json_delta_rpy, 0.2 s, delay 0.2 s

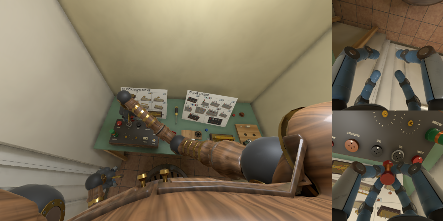R 584 175 218, 13 10 -99, 68 71 16, 26, tips 0 -23 178, 23 0 179, 0 23 178, -22 0 179. L 214 392 34, 15 16 -98, -72 -66 -22, 59, tips 0 40 179, 39 0 179, 0 -39 179, -39 0 179. Base. Camera 102 -11 991, 53 -10 -84, -19 -98 0

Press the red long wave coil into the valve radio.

{"right": {"position": {"x": 9.8, "y": 42.0, "z": -0.3}, "rotation": {"roll": -1.9, "pitch": 2.3, "yaw": 3.1}, "grip": 0.06}, "left": {"grip": 0.31}}
